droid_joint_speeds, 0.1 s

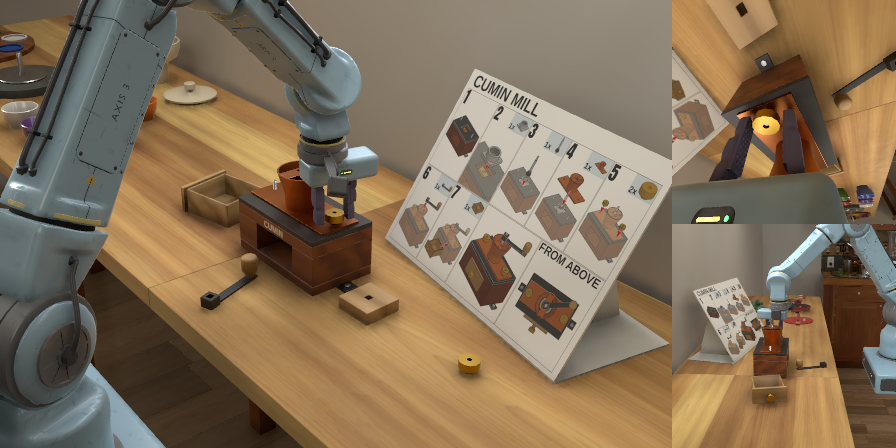R joints -21 29 -8 106 -8 53 -82, 532 129 111, 0 0 -100, -98 21 0, 35. Torso joints 516. Base. Camera -148 -772 672, 55 70 -45, 79 -61 1

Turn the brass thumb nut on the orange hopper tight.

[0.50, 0.01, 0.59, -0.02, -0.44, 0.00, -1.84, 0.51, 0.000, 0.000, 0.000, 0.00]
